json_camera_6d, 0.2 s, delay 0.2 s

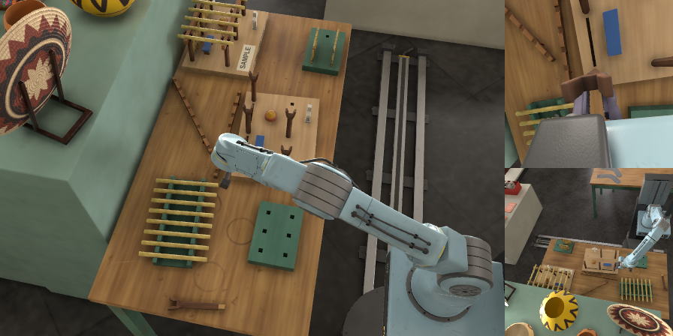R -40 -46 1406, 8 -4 100, 99 10 -7, 15. Base. Camera 1294, 0 -53 -85
{"arm": {"position": [-0.040, -0.046, 1.406], "rotation": [0.102, -0.994, -0.047, 0.992, 0.105, -0.074], "gripper": 0.015}, "base": [0.000, 0.000, 0.000]}

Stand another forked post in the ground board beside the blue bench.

{"arm": {"position": [-0.039, -0.045, 1.413], "rotation": [0.101, -0.994, -0.048, 0.992, 0.105, -0.074], "gripper": 0.000}, "base": [0.000, 0.000, 0.000]}
